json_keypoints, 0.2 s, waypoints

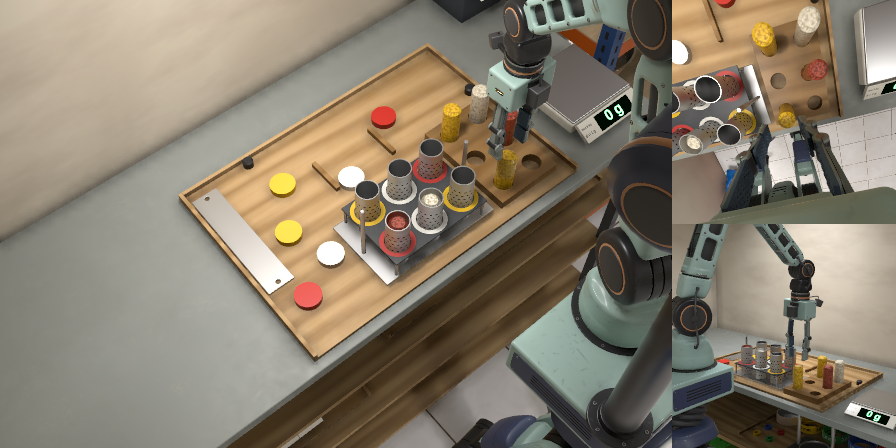R 384 -122 156, -1 1 -100, -1 -100 -1, 49. Base. Camera -191 656 1286, 46 -32 -83, -62 -78 -5
{"arm": {"points": [384.8, -123.1, 276.1, 384.0, -87.5, 156.4, 383.1, -156.8, 155.8]}, "base": [0.0, 0.0, 0.000]}

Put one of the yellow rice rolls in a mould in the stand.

{"arm": {"points": [384.7, -127.1, 268.1, 384.1, -92.5, 148.1, 383.1, -161.8, 148.1]}, "base": [-0.1, 0.0, 0.000]}
